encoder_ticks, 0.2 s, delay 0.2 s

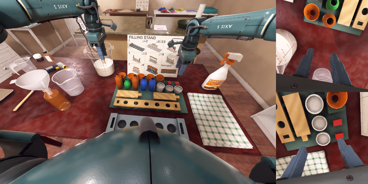R joints 113 25 -126 69 -61 75 -57, 573 -194 192, 0 0 -100, 100 1 0, 62. L joints 114 31 -117 66 -65 86 -60, 576 241 255, 1 -1 -100, -100 -2 -1, 34. Torso joints 491. Base. Head 5 50. Camera 106 6 515, 64 6 -76, 9 -100 0
3329,2328,618,2832,1359,2903,1401,62,3348,2401,721,2794,1307,3028,1366,34,491,0,0,2048,2105,2614

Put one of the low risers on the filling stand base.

3328,2326,618,2830,1359,2904,1400,62,3346,2400,721,2791,1307,3028,1365,34,491,-9,-36,2048,2105,2613
